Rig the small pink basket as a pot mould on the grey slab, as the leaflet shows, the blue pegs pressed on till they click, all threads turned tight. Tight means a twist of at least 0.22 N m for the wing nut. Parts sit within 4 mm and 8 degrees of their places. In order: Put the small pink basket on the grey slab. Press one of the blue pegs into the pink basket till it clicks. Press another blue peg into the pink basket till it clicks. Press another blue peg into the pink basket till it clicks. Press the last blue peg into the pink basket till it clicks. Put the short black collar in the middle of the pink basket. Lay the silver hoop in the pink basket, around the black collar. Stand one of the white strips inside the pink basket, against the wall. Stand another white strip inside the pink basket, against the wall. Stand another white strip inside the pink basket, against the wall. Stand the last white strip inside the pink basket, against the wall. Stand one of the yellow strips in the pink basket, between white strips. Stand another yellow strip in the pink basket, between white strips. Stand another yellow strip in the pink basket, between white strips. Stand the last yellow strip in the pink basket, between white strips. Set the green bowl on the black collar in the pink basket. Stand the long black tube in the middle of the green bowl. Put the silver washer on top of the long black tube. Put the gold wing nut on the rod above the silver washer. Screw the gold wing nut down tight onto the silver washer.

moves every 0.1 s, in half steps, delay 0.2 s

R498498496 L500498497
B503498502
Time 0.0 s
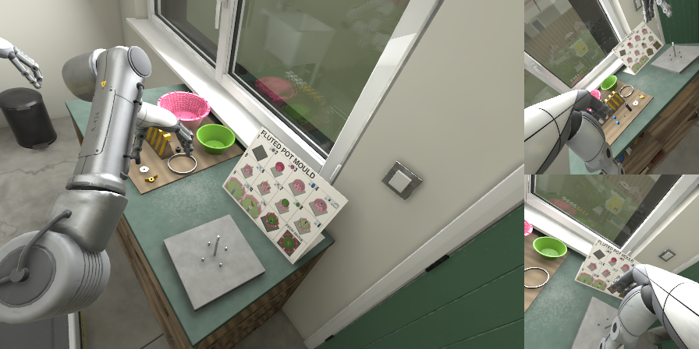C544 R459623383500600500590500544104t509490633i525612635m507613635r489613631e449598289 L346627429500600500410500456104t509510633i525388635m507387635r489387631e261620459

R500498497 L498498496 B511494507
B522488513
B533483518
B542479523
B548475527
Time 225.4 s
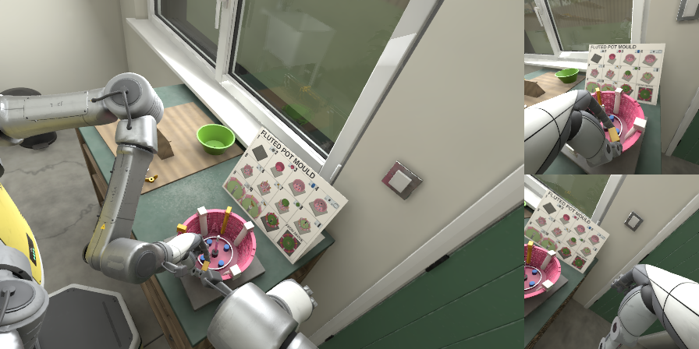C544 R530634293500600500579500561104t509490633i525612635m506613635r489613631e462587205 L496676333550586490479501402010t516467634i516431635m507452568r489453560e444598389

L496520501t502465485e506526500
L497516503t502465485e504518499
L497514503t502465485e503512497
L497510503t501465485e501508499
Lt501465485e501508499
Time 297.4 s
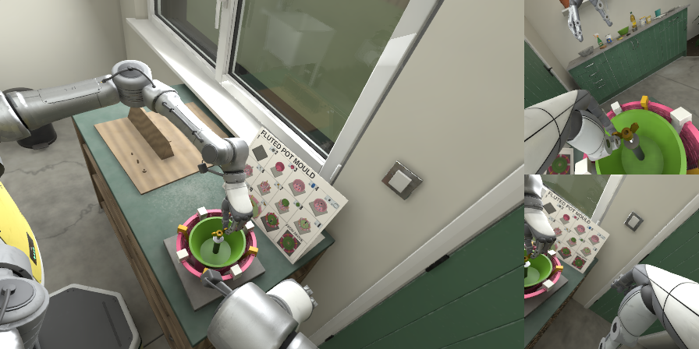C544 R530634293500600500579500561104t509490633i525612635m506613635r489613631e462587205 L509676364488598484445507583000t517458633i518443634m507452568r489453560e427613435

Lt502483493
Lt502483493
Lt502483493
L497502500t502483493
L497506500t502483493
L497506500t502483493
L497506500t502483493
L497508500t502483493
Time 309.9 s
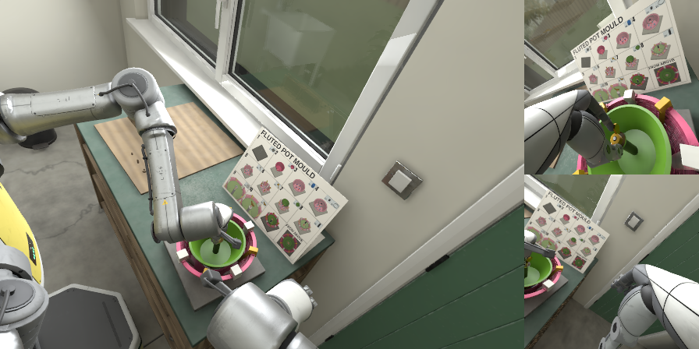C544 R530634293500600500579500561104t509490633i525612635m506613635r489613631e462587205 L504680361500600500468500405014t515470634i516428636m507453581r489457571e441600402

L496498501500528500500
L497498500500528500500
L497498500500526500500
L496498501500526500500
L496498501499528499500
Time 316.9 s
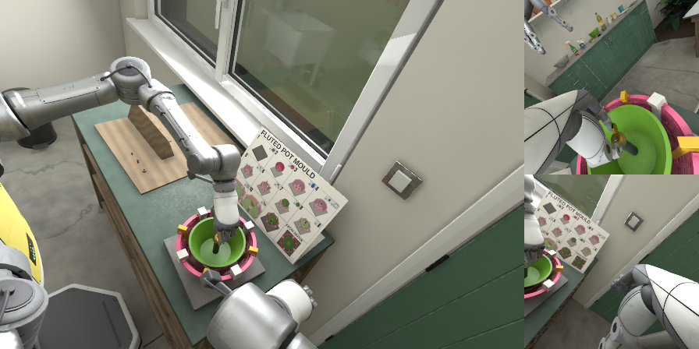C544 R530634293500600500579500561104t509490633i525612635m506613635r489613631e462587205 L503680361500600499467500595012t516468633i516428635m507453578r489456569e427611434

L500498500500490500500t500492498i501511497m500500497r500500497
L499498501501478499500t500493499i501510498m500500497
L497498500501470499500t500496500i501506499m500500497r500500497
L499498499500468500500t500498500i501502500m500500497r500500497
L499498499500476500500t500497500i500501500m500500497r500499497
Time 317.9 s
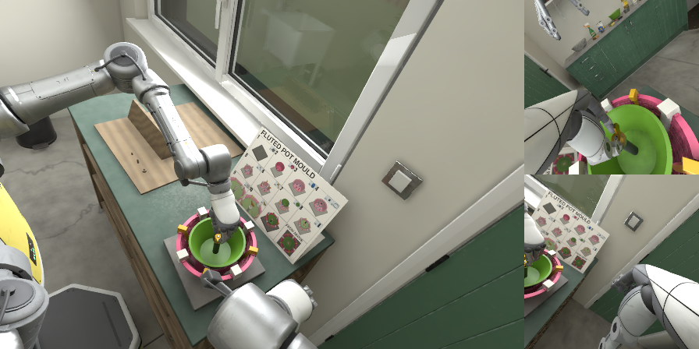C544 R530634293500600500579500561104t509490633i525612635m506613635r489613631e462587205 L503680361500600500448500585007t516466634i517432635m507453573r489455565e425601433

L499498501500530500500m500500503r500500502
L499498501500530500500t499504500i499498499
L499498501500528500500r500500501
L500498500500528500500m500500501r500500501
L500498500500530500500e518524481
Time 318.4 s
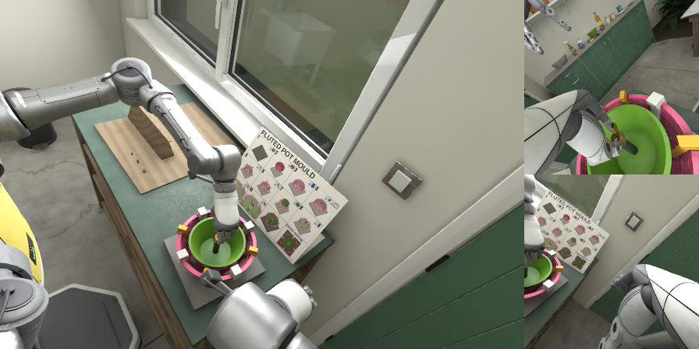C544 R530634293500600500579500561104t509490633i525612635m506613635r489613631e462587205 L503680361500600500471500596009t516466634i516429635m507453577r489456568e427611434

L500498500500530500500i500501500m500500501
L501498501500530500500r500500501
L500498500500530500500
L500498500500530500500
L500498500500530500500
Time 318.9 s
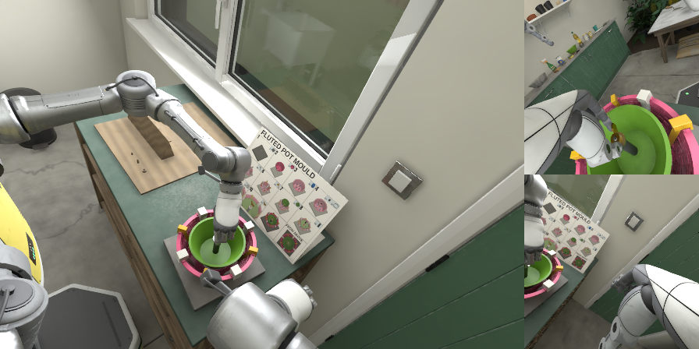C544 R530634293500600500579500561104t509490633i525612635m506613635r489613631e462587205 L503680361500600500496500600011t516467633i516428635m507453579r489456570e431617430

L500498500501530499500
L500498500501530499500
L500498500500530500500e524508464
L500498500500530500500
L501498499500530500500
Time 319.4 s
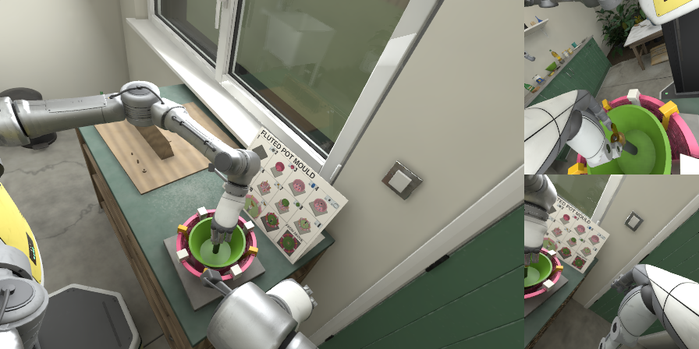C544 R530634293500600500579500561104t509490633i525612635m506613635r489613631e462587205 L503680361500600500522500598011t516467633i516427635m507453579r489456570e435622425

L501498499500532500500t500500501i501506500
L500498497500534497500t500498500i501508499r500500499
L497498494500536497500t500499501i502511499m500500499
L495498494501538499500i502512498
L493498496501540499500e523498448
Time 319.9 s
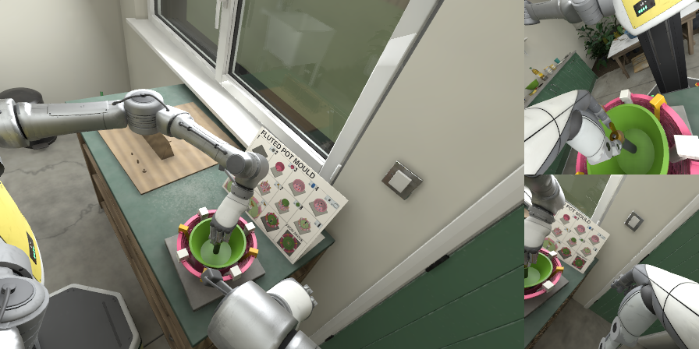C544 R530634293500600500579500561104t509490633i525612635m506613635r489613631e462587205 L504680362500600499543500590011t516464633i514420637m507453579r489456570e439623418

L493498498501544499500e523496443
L494498500501544499500t499504500i502514498
L493498498501542499500t499505501
L493498498501542499500
L494496500501542499500m500500501r500500501
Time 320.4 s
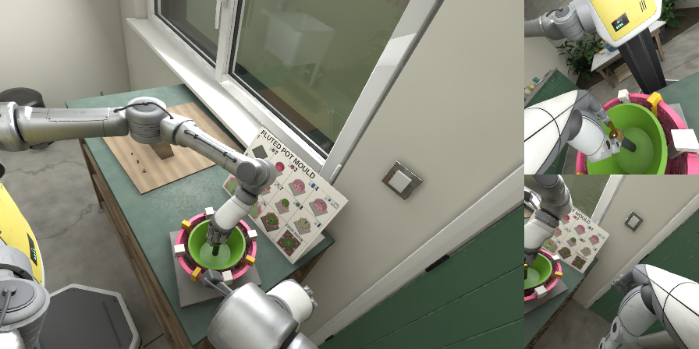C544 R530634293500600500579500561104t509490633i525612635m506613635r489613631e462587205 L504680361500600499564501577010t517461633i514416637m507453578r489456569e442623410

L494498500501542499500
L494498500503542500500
L493498498503542500500e513488438
L492498500501542499500e514476442
L493498501501542499500
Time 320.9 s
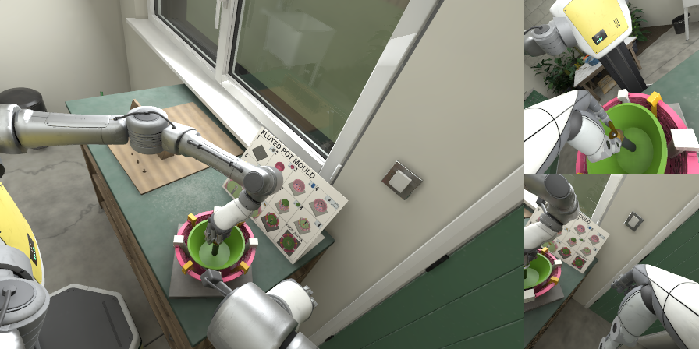C544 R530634293500600500579500561104t509490633i525612635m506613635r489613631e462587205 L504680361500600500582501558010t517461633i514416637m507453579r489456570e445624400

L493498501501542499500e512486442
L494498500501540499500
L494496500501530499500
hold
hold
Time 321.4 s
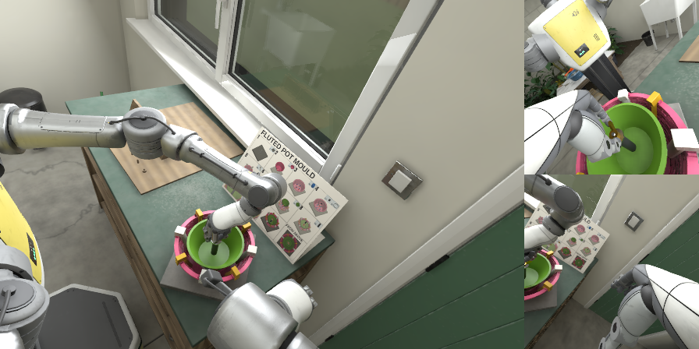C544 R530634293500600500579500561104t509490633i525612635m506613635r489613631e462587205 L504680361500600499593500536010t517460633i514415637m507453579r489456570e447619391

hold
hold
R494514505501504501500t500503501i500497501m500497500r500497500 L487498495503486500500t499506501i503516498
R491532511501508504500t501505501i500495501m500495500r500495500 L482494492503464500500t498509501i502513499m500500501
R490544515501512507500m500495500r500495500 L485482492501474499500t498510501i501507499r500501501
R491550514503514509500t501504500i500497500m500495500r500495500 L493468496t499505500i501504499m500500502
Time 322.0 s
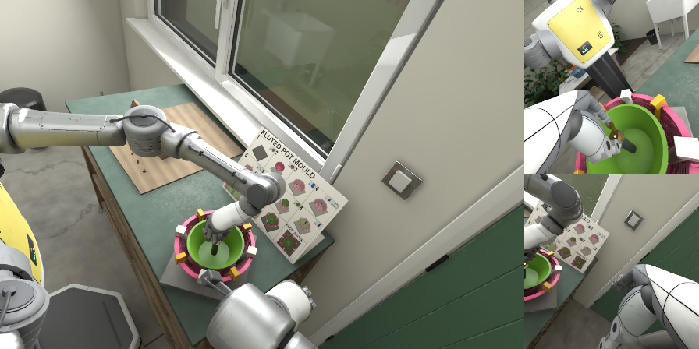C544 R529637294499600500580501560103t509491633i525611635m506611635r489611631e462587205 L503680361500600501589500546011t516465634i515422636m507453579r489456570e447619393

R490554512504514510500t501503499i500497499m500495500r500495500 L497452497499498501500t499504500i501501499e500474486
R488552514504514507500t501503500m500495500r500495500 L496444501497494503500t500500499i501503500
R487550518504512507500t501504500i500497500m500495500r500495500 L490450518494486505500t500499500
R487550518504512507500t501505500i500495500m500495500r500495500 L483460535491478508500i500501500
R488552519504514507500i500495500m500495500r500495500 L474480560491474508500i500501499
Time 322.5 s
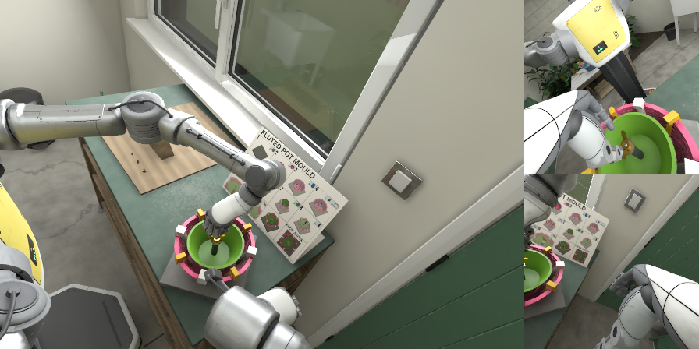C544 R527651297491599504587506549089t510498634i525604635m506603635r489603631e467589207 L502669360499600500583501555016t515472634i517427636m507453580r489457571e445613398

R490552515504514507500t501504500i500496500m500495500r500495500 L467498578491474508500t500493499i500508498m500500499e468504585
R490554515504514507500t501505500i500495500m500495500r500495500 L462506588490474510500t500499500i499501500m499500500e462510588
R488554514504514507500t501505500i500495500m500495500r500495500 L461506589490474510500t501497500i500502501e459516585
R488552514504514507500t501505500i500495500m500495500r500495500 L459506588490472510500t500498501i500501501e452516584
R488552517504514507500t501505500i500495500m500495500r500495500 L461508587490472507500t500497500i500504500e450514578
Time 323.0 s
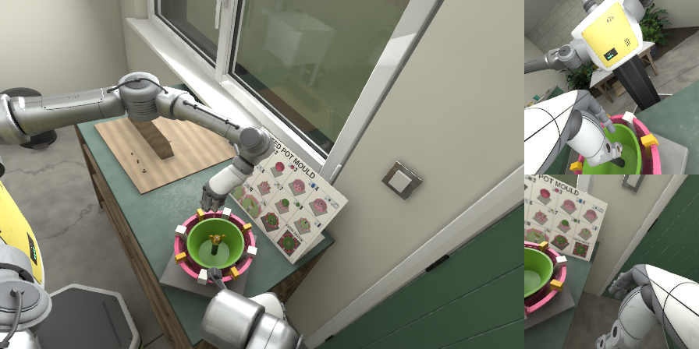C544 R524666302484598510592511538074t511506634i525596635m506595635r489595631e474593209 L494666379492599490567512573009t516468634i516431635m507453580r489457571e437612419

R488552517505514506500t501505500i500495500m500495500r500495500 L465516577490474507500t500496500i500505500e456522564
R490552515505512506500t501505500i500495500m500495500r500495500 L471528566489474505500t501493498i501507498m500500499e459532555
R491548514504508504500t501505500i500495500m500495500r500495500 L476546550489474505500t502482494i503518494m500500497r500499497e463538546
R491542514t501504500i500495500m500495500r500495500 L482562536489474505500t500499500i500501500m501500500r500499500e474550536
R491538514500502500500t501504500i500495500m500495500r500495500 L490576521489474505500t499502502i499498502m500500501r500500501e475574529
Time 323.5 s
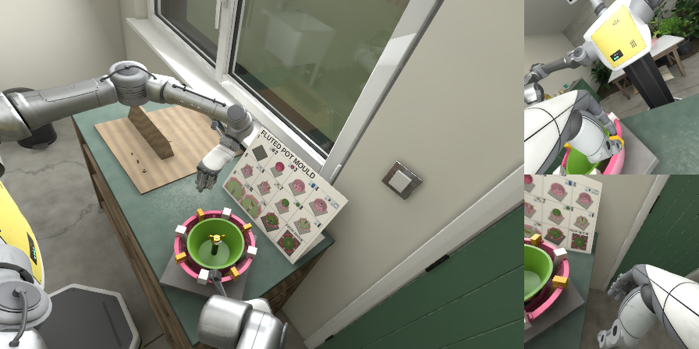C544 R522681307479596517595516527059t512513634i525589635m506587635r489587631e482600212 L486672399490597478545524586000t517462633i517438634m506453580r489457571e423616440

R491538514t501504500i500495500m500495500r500495500 L494586508489476503500i499497502e478582521
R493538513t501504500i500495500m500495500r500495500 L496580501493482501500t500499501i500502501
R493538513t501504500i500495500m500495500r500495500 L497568500496488501500t501496500i501504500
R493536513t501503500i500495500m500495500r500495500 L496560498t501495500i501504500
R491536514t501504501i500495500m500495500r500495500 L496556498t501495500i501504500
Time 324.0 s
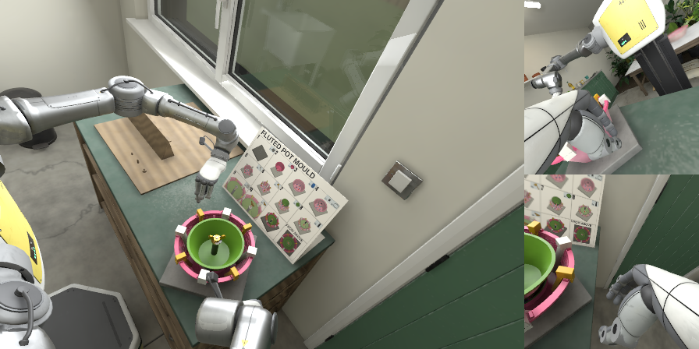C544 R521693311478596518595517526045t513519634i525581635m506579635r489580631e489607215 L484693403492594468525533591000t517460634i517441636m506453580r489457571e415633448

R491538514i500495500m500495500r500495500 L497550500500500497500t500496499i500504499e510528488
R491538514t501504500i500495500m500495500r500495500 L497544503t502484494i503517493m500500498r500500498e510522488
R494536514t501505500i500495500m500495500r500495500 L497532500t502479492i503522491m500500496r500500497
R494534514t501505500i500495500m500495500r500495500 L497518500t501488496i501512496r500500497
R493528510t501505500i500495500m500495500r500495500 L497506500t501497499i498504499m500500497r500500497
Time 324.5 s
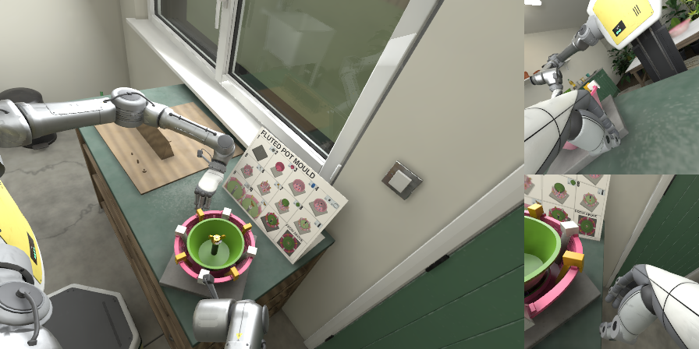C544 R519704315478596518595517526031t514525634i525573636m506571635r489572631e495616219 L484708403492594467524534591000t518455634i520445636m506453579r489457570e416643446

R494518505t501505500i500495500m500495500r500495500 Li499503499m501500497r500500497
R496508504t501505500i500495500m500495500r500495500 Lt501497498i500502499m501500497r500499497
Rt501505500i500494500m500495500r500495500 Lm500500499r500499499
Rt501505500i500494500m500495500r500495500 Lt501495498i500503499
R497496500t501505500i500494500m500495500r500495500 Lt501495499i501500500m500500502r500500501
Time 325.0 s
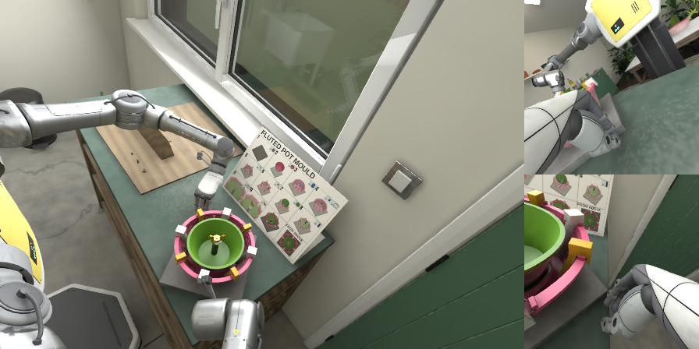C544 R518710317478596518595517526016t516532634i525565636m506564635r489564631e498622221 L484709402493594467524534591000t517458634i519445635m507453574r489456565e416644446

Rt501505500i500494500m500495500r500495500 Li501500500m500500502r500500502
Rt501505500i500494500m500495500r500495500 Lt501495499i500499500
Rt501504500 Lt501496499m500500501r500500502
Rt501504500 Lt500497499i499499500m500500502
Rt501504500 Li500498500r500501502
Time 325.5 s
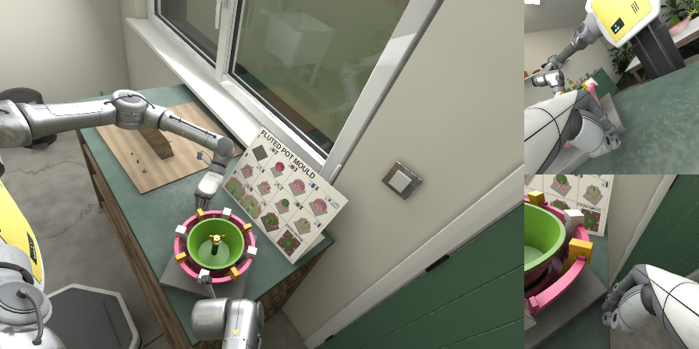C544 R518709317479596518595517526000t517540634i525556636m506556636r489556632e498622221 L484709403493594467524534591000t517458635i519446635m507453576r489456567e416644446

Rt501504500 Lm500500502
Rt501507498i499495498m500498499 Lr500500501
Rt502519492i498489495m500494497 Li500499500
Rt503523489i497486493m500493496
Rt501515494i498491496m500496498
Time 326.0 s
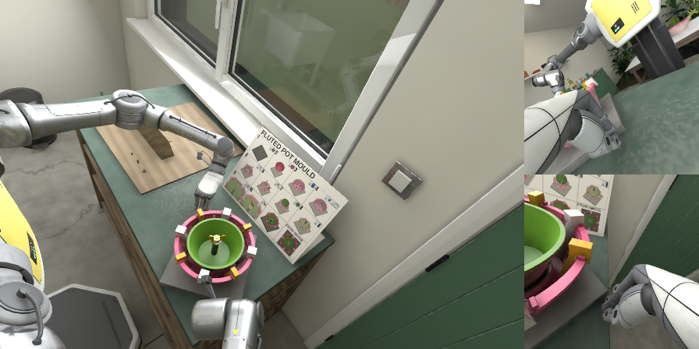C544 R518709317479596518595517526000t518544634i525555636m506554635r489555631e498622221 L484709403493594467524534591000t517459635i519446635m507453578r489456569e416644446

Rt501504498i498496498m500499499 Li500498500
Rt500499500i499498499m500501500
Ri499498499
Rt500500499
hold
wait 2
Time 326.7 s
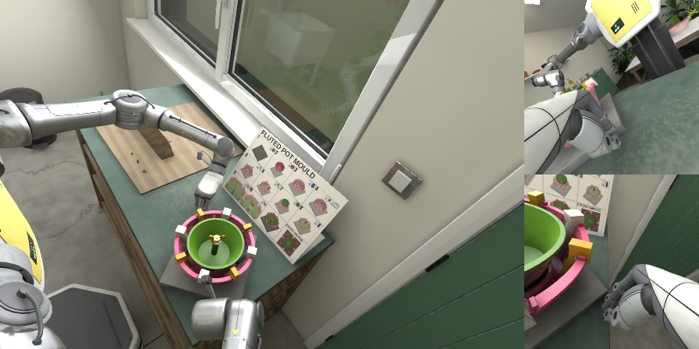C544 R518709317479596518595517526000t518544633i525555635m507554634r489555631e498622221 L484709403493594467524534591000t517459635i519446635m507453578r489456569e416644446

Rt500502500 Lt501497498
hold
Lt501496498
L497500500t501494499i500500499m500500498r500500498
R499504501 L497506497500494503500t501494499m500500497r500500497
R500512506 L497512494500488503500m500500497
R501514510 L497514491t501496498i500498500
R501508513499498499500 L495510489500496500500
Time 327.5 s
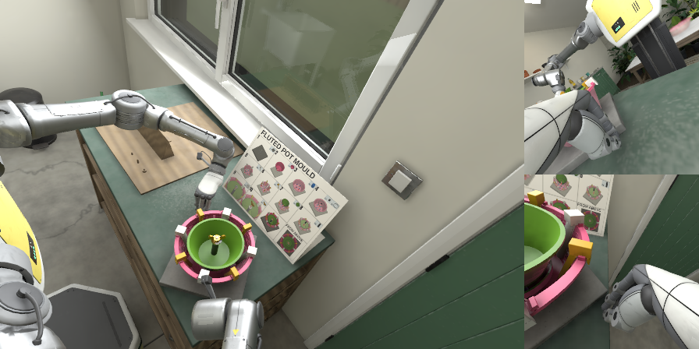C544 R518710317479596518595517526000t518544633i525555635m507554634r489555631e498622221 L484710402492594467523534591000t517459634i519447635m507453576r489456568e416645446

R504504513 L492504486500494500500
R510500513500496500500 L485500487500492500500t501495499i500499500
R515496513500494500500 L478498488500488500500t501495499m500500499r500499499
R521496516500492500500 L476498489500484500500e470494526
R525496521500492500500 L472500485499482499500t501495498i500496500e467490529
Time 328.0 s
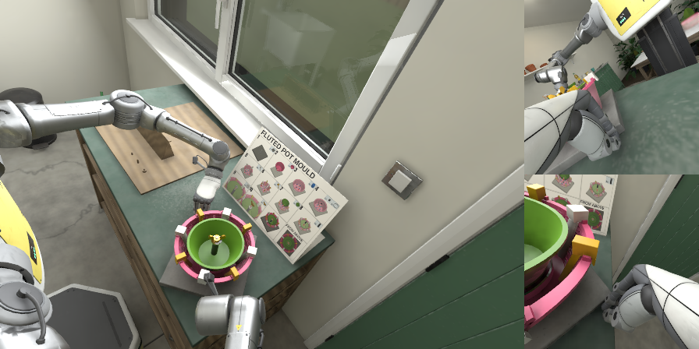C544 R520713320478596516595517527000t518544633i525554635m507554634r489555631e500626224 L483713399494594467516534593000t517459634i519447635m507453575r489456567e413646448

R528496523500492500500 L469502482497482500500
R525498523500490500500i501503501 L469502479497480500500i500494501
R525498523500490500500t501505498e516510523 L470502477497480500500t501494498
R523498525500492500500t501504498i501504501 L470502476497480500500i500493501
R522498526499492499500 L471502475499480501500t501494498i500493501
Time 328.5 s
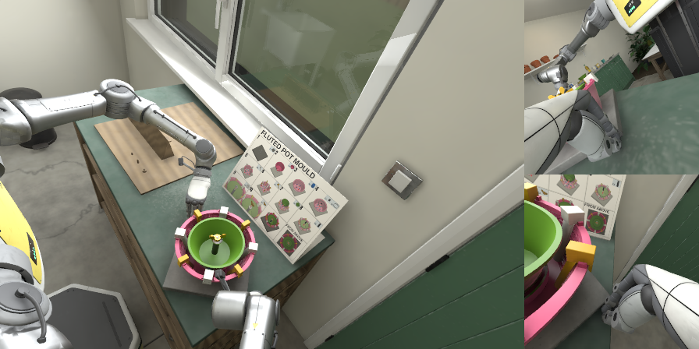C544 R527712323476596514592518535000t517541634i524550634m507554634r489555631e502628227 L477712396500594467500533594000t517462634i520451634m507453574r489455566e402643456

R522498526499490499500 L474500475499480501500t501495498i500492501
R520498527500490500500t501504499 L474500475499480499500
R520498527500490500500i502505502 L474502472499480499500
R518498530500490500500t501504499 L475502471499480501500
R516498532499492501500 L478502471499482501500t501496499i500492503
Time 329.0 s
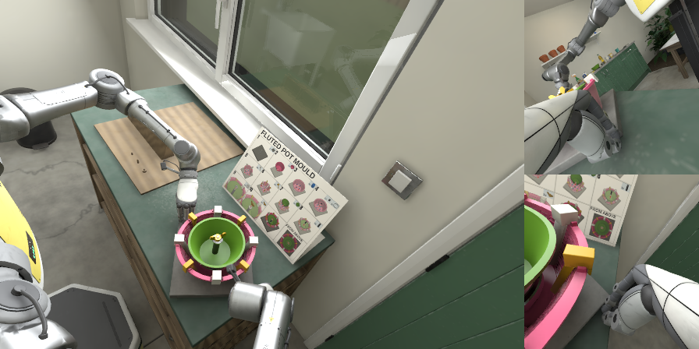C544 R533712329475596511589518542000t517540634i524550633m507554634r489555631e506630232 L471712391507594467482534592000t517462633i520450633m507453574r489455566e393639462

R516498532500490500500t501503499 L480502470499482499500e500470503
R515498533500490500500 L481502468499480499500e504462502
R513498534500490500500i501505502 L481502468500480500500e513458499
R512498536499490499500 L483502467500480500500e523448489
R510498534499490499500 L483502467500480500500
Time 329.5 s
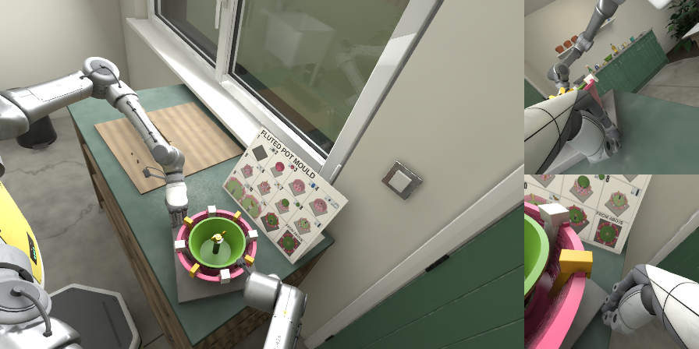C544 R539712335473596507584520550000t517540634i524551633m507554634r489555631e509635238 L466712385513594468465534587000t517461633i521450632m507453574r489455566e389631464

R508498531500492500500t501503499 L487502468500484500500
R503498527500494500500 L488502473500486500500
R502498523500494500500i502506502 L491502479500488500500
R500498517 L493502484501492501500
R497498511t500502499 L496502490
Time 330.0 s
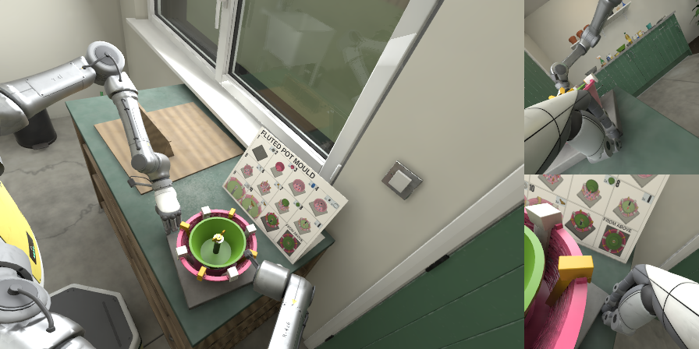C544 R542712342473596504580521556000t517540633i524551633m507554634r489555631e512637244 L463712378518594471450535580000t517461633i521450633m507453574r489455566e397615460

hold
hold
hold
hold
R496500504500498500500t503513496i500497499m500497499
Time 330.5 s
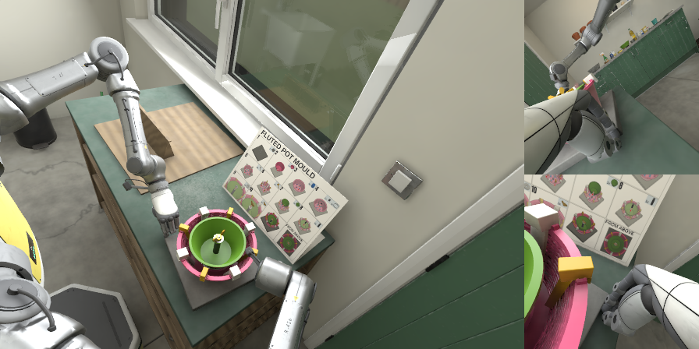C544 R543712344473596503579521557000t517541633i525553634m507554634r489555631e512638246 L462712376519594471447534578000t517461633i521448633m507453574r489455566e401611457

Rt505526489i498489495m499493497
Rt507532483i497485492m499491495
Rt504521489i497490495m499494497
Rt502510495i500493497m500498499
Rt500501499i506495499m500501501
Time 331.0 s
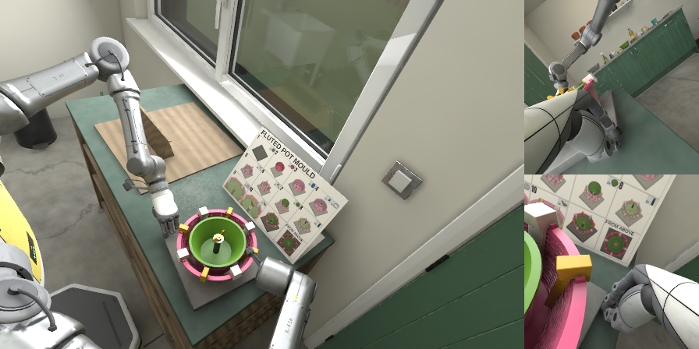C544 R543712344473596503579521558000t518548631i524555635m506551633r489555631e513638246 L462712376518594471447534578000t517460633i521447634m507453574r489455566e401611457

Rt499493502i501501501m501503502
Rm500503501
R493496504t499495501
Ri501500500
Rt502508497i499494497m500498499 Li499496501
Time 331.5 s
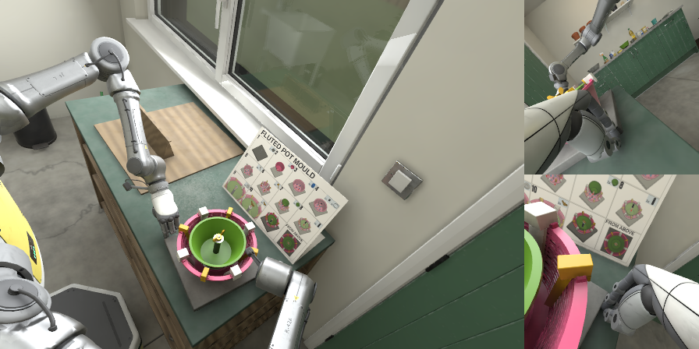C544 R543712344473596503579521557000t518544632i526557636m506552634r489555631e513638246 L462712376518594472447534578000t517460633i521447634m507453574r489455566e401611457

Rt505523491i497486494m500494497
Rt507532484i495481490m500490495
Rt505525488i496485493m500493496
Rt503514493i497490495m499496498
Rt501505498i498494498m498499500 Lt501497499i500496502
